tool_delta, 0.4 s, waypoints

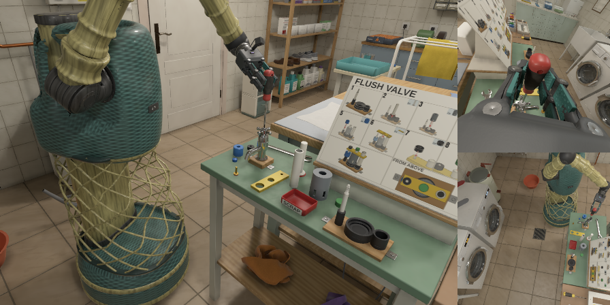R 134 281 1002, 44 42 -79, -87 1 -49, 32. Camera 587, 2 48 88, 100 -3 0

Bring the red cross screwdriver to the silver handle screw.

R496504504532498484469
